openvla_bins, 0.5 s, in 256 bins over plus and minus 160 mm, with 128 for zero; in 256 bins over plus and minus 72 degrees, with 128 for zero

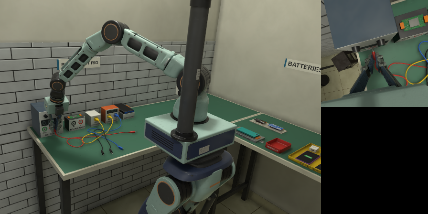R -532 103 1333, -29 77 57, 77 -16 61, 9. Base. Camera 657, 8 -94 -34

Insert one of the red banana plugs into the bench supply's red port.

124 125 133 128 128 129 0 128 128 128
